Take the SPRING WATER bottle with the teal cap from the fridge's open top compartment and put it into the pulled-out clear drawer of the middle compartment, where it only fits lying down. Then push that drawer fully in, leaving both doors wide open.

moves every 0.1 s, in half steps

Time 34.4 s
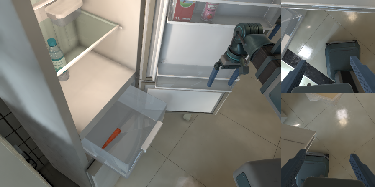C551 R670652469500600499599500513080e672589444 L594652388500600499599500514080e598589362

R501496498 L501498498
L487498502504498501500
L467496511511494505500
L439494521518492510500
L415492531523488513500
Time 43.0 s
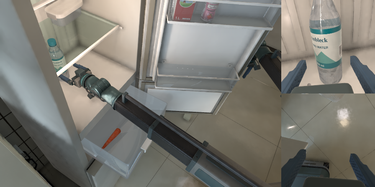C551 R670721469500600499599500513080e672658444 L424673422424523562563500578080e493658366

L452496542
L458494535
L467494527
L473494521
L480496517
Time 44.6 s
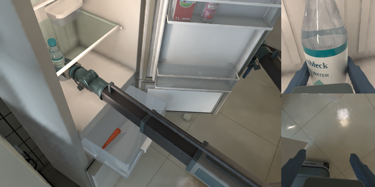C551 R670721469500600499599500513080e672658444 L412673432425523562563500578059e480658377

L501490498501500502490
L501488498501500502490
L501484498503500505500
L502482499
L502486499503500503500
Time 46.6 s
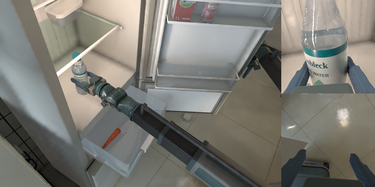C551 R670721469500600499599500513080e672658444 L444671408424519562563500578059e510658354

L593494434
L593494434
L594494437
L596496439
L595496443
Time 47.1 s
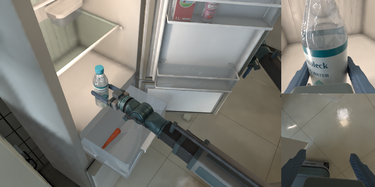C551 R670721469500600499599500513080e672658444 L470671391424519562563500578059e535658337

L583502452496502499500
L569508465492504498500
L547518477486508498500
L529526486482512497500
L524534490478514496500
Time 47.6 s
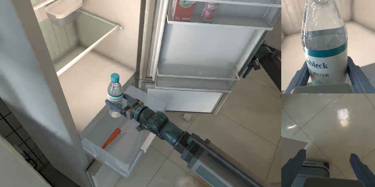C551 R670721469500600499599500513080e672658444 L484676384429528564568507573059e548658327

L525540493474518496500
L525544493470520495500
L523548492468520495500
L521550494468520495500
L521548494468520495500
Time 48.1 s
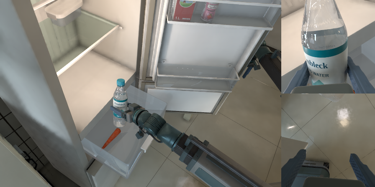C551 R670721469500600499599500513080e672658444 L490690383443550565581522554059e546658325

L518548495468520495500
L518546495468520495500
L516544494468520495500
L517544493466520494500
L517542493469520493500
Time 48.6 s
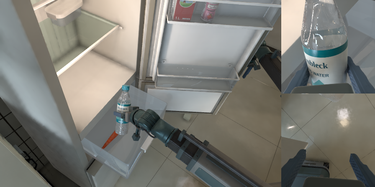C551 R670721469500600499599500513080e672658444 L494703382458571556591530530059e541658330

L517538493469520493500
L517536493468520495500
L519532493468520495500
L519530491468520495500
L519526491466520494500
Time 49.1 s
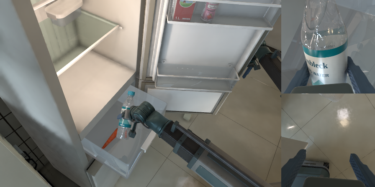C551 R670721469500600499599500513080e672658444 L498714380471588539595530502059e536658338

L517522491468520495500
L517520491469520493500
L520516489467520492500
L518512489466520494500
L517506491468522495500
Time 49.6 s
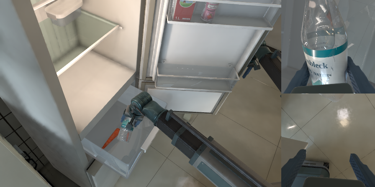C551 R670721469500600499599500513080e672658444 L502720378482597515595521476059e533658349

L517504491468522495500
L518500489469520493500
L518496489469520493500
L516492490470518495500
L515488492474516496500
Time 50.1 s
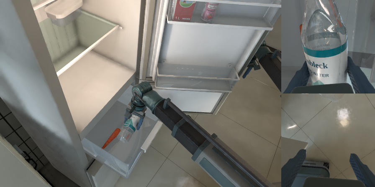C551 R670721469500600499599500513080e672658444 L507720376487598489589506455059e532658362

L512488493480512496500
L510490495487510496500
hold
hold
L501492498500500500500
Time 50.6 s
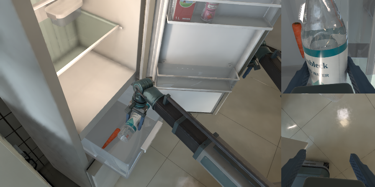C551 R670721469500600499599500513080e672658444 L508720375488597481586500449059e532658367

hold
hold
L502494499
R503502497 L502500499
R502512499e500516500 L502510499e499516502
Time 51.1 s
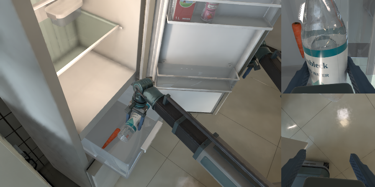C551 R670722468500600499599500513080e672659444 L508720375488597480586500449059e532659367

R502524499e500528500 L501522498e499528502
R501536498e500536500 L501532498e498536501
R501544498e500542500 L502542499e498542499
R501554498e500544500 L502550499e497544497
R502554499e500544500 L502550499e496544499
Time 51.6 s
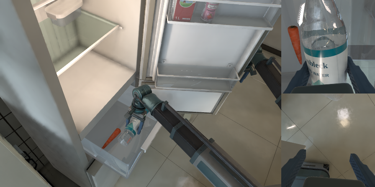C551 R670733469500600499599500513080e672669444 L508731375489598481586500449059e532669367

R502554499e500544500 L501550498e498544499
R502552499e500544500 L501548498e498544501
R501554498e500544500 L502550499e498544501
R501554498e500544500 L502550499e499544502
R501552498e500544500 L502548499e499544502
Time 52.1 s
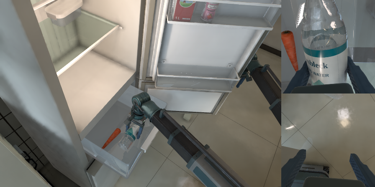C551 R670745469500600499599500513080e672681444 L508744375489598481586500449059e532681367

R502554499e500544500 L501550498e498544501
R502552499e500544500 L501548498e498544501
R502554499e500544500 L502550499e498544501
R501554498e500544500 L502550499e499544502
R501554498e500544500 L502550499e498544501
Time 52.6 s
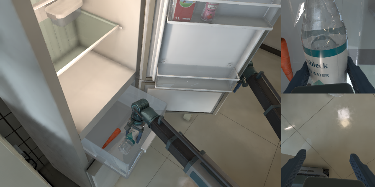C551 R670757469500600499599500513080e672694444 L508755375489598481586500449059e532694367

R501554498e500544500 L500548500e498544501
R501554498e500544500 L500550500e498544501
R501550498e500544500 L502546499e499544502
R502542499e500544500 L502536499e503544505
R502528499e500532500 L502524499e500532506
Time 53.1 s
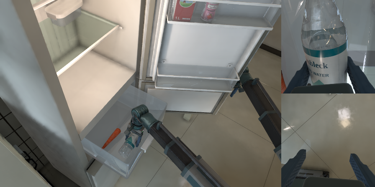C551 R670770469500600499599500513080e672706444 L508768375488597480586500449059e532706367

R502510499e500514500 Le498514501
R501498498e500502500
Re500502500 L501494498
hold
hold
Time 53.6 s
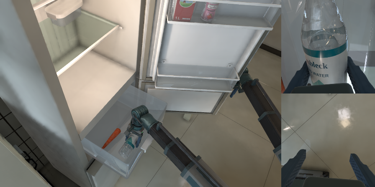C551 R670771468500600499599500513080e672708444 L508769375488597480586500449059e532708367

hold
R501502498 L502498499
R501504498e500508500 L502502499e499508504
R501506498e500510500 L500504500e498510501
Re500508500 Le498508501
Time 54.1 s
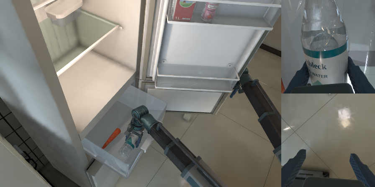C551 R670771468500600499599500513080e672708444 L508769375488597480586501449058e532708367

L502500499
hold
hold
L502502499501500498522
hold
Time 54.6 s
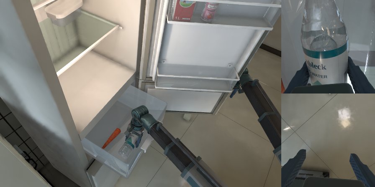C551 R670771468500600499599500513080e672709444 L508770375488597480586501449058e532709368

hold
hold
hold
hold
R501496498
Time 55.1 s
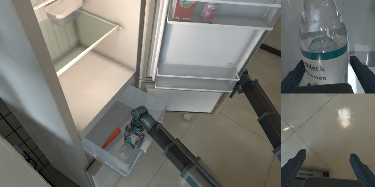C551 R670772468500600499599500513080e672709444 L508770375488597481586500449080e532709367

hold
hold
hold
hold
R502490499e500494500 L501490498e499494502
R502478499e500480500 L501478498e499480502
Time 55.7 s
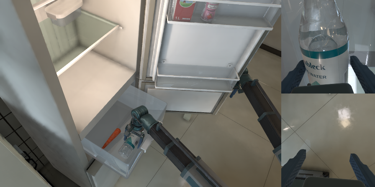C551 R670771468500600499599500513080e672708444 L508769375488597480586500449080e532708367

R501462498e500466500 L501462498e499466502
R501448498e500458500 L501448498e501458504
R500438500e499454502 L501438498e502454507
R500440500e499456502 L502440501e502456507
R501440498e500456500 L502442501e501456504
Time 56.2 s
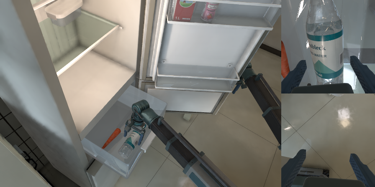C551 R670760469500600499599500513080e672697444 L508758375488597480586500449080e532697368

R501440498e500456500 L501442498e499456502
R502440499e500456500 L501440498e499456502
R502440499e500456500 L501442498e499456502
R501440498e500456500 L501442498e499456502
R501446498e500456500 L501448498e499456498
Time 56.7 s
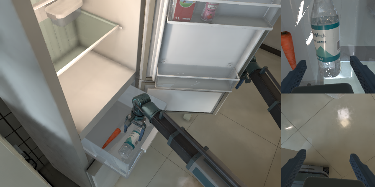C551 R670747468500600499599500513080e672685444 L508745375488597480586500449080e532685368

R501458498e500462500 L501460498e497462497
L501478498
hold
hold
hold
hold
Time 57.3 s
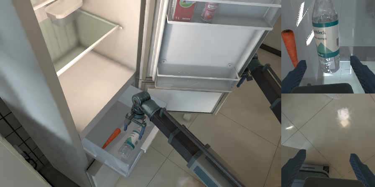C551 R670743468500600499599500513080e672680444 L508741375488597481586500449080e532680367

L491494495502500507460
L480492492506500516460
L469488486507502525460
L462482482509504532460
L458476479510504535460
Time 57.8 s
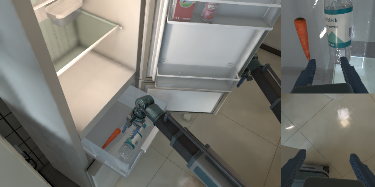C551 R670743468500600499599500513080e672680444 L501740373472595485584517448044e536680362

L461470478510506536460
L467462479507508538460
L473456477505510537500
L480452475504510537500
L489448476502512536500
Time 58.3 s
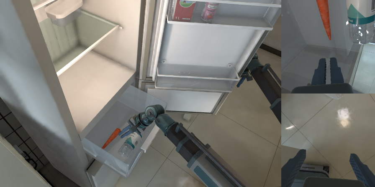C551 R670743468500600499599500513080e672680444 L492729366438578495567549444000e546680350

L502444480500514535500
L515442484498516535500
L531442493494518534500
L544444501491520531500
L560448514486520527500
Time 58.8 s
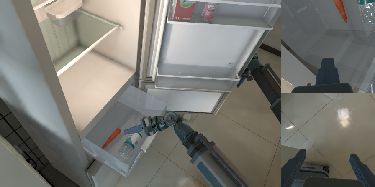C551 R670743468500600499599500513080e672680444 L500716364417556504539562432000e564680341

L573456522478516523500
L583470510473504515500
L585482488470492508500
L593494476473484500500
L602506474479480494500
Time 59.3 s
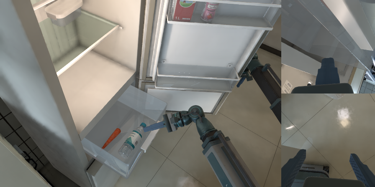C551 R670743468500600499599500513080e672680444 L523710364413548489536547419000e584680345

L599526482493480483500
L589546489506482475500
L565556493512484468500
L538560493517484465500
L517556493517486465500
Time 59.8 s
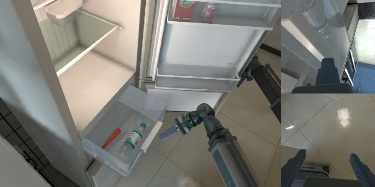C551 R670743468500600499599500513080e672680444 L541723362429568482558541429000e592680348

L505548491516488469500
L498534493513490477500
L497520495509492484500
L499508498
L498500499503498497500
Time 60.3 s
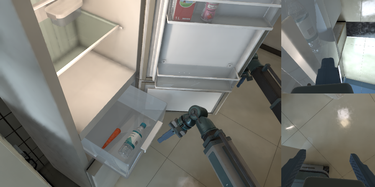C551 R670743468500600499599500513080e672680444 L541730361442580483568537436000e586680347

hold
hold
L489498503504502501500
L478498510508506500500
L473498513510506501500
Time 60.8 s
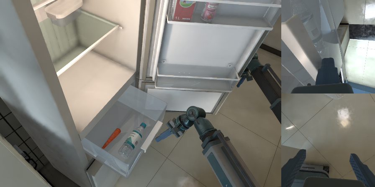C551 R670743468500600499599500513080e672680444 L537730363441580488567539437000e584680346

L473496513512504502500
L472496517514504502500
L467496519516504503500
L459496525521504500500
L451496529527504500500
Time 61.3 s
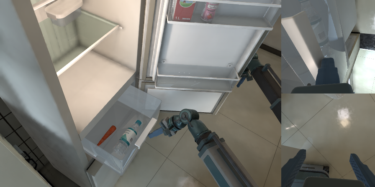C551 R670743468500600499599500513080e672680444 L528731368441580503564550442000e578680343

L450496529532504497500
L452496527533502493500
L458496523535500490500
L462496522533500487500
L460494521527500487500
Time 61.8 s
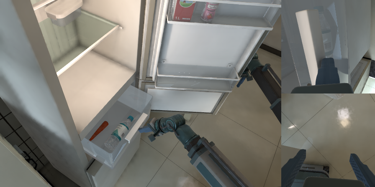C551 R670743468500600499599500513080e672680444 L516731375448580529568559458000e565680337

L453494525520500489500
L440494532510500495500
L430496539
L424496544
L424496544
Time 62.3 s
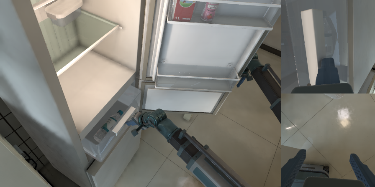C551 R670743468500600499599500513080e672680444 L499730386451580535571559461000e548680343

L429496541
L434496539
L445496531
L455496526
L465496521
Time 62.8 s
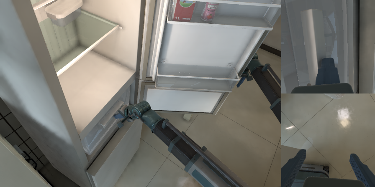C551 R670743468500600499599500513080e672680444 L483731395451580534571559461000e533680354

L472496517
L478496512
L482496511
L484496510
L487496509
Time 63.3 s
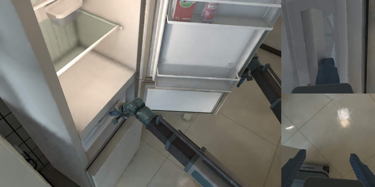C551 R670743468500600499599500513080e672680444 L478731398451580534571559461000e527680358

hold
L493496504502500501500
hold
hold
L510496495500500500500
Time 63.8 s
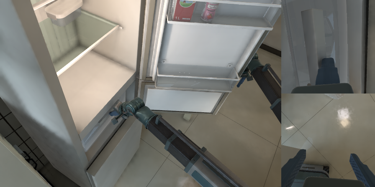C551 R670743468500600499599500513080e672680444 L478731398451580534571559462000e527680358

L528498483
L554500468499500498500
L572502457497500495540
L580504449495500494540
L583506448495500494540
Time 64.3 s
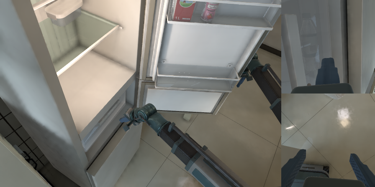C551 R670743468500600499599500513080e672680444 L494732388454583532573556460000e539680350

L579504453495500494540
R500496500 L573504457495500494540
L556504467497500495540
L536502477499500496540
R501496498 L518500489499500498532
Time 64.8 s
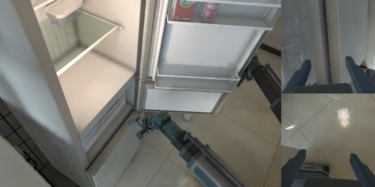C551 R670743469500600499599500513080e672680444 L509734380457585530575552459070e553680341

hold
hold
L501496498
hold
hold
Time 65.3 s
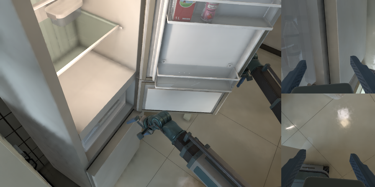C551 R670743468500600499599500513080e672680444 L509734379457585530575552459080e553680341

hold
hold
hold
hold
hold
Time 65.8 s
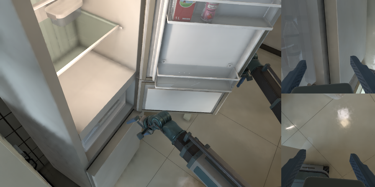C551 R670743469500600499599500513080e672680444 L509734379457585530575552459080e553680341

done
